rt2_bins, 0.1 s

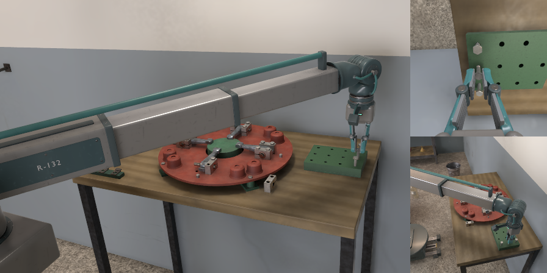R 817 -642 888, 0 0 -100, 0 100 0, 12. Camera -374 -805 1468, 80 44 -41, 44 -89 -9

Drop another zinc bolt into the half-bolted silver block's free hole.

0 126 132 142 128 128 128 255
